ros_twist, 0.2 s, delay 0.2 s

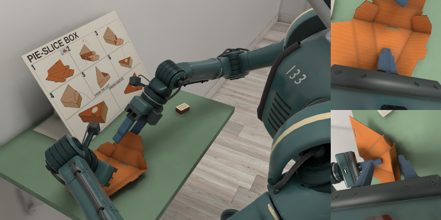R 485 -14 78, 44 48 -76, -11 -81 -58, 58. L 497 76 17, -6 -55 -83, -99 16 -3, 0. Base. Camera 171 562 635, 27 -77 -58, -94 -34 1

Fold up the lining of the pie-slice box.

right_twist: {linear: {x: 0.009, y: 0.039, z: -0.062}, angular: {x: -0.34, y: 0.12, z: 0.04}}
right_gripper: {position: 0.058}
left_twist: {linear: {x: 0.000, y: 0.000, z: 0.000}, angular: {x: 0.00, y: 0.00, z: 0.00}}
left_gripper: {position: 0.001}
cmd_vel: {linear: {x: 0.000, y: 0.000}, angular: {z: 0.00}}
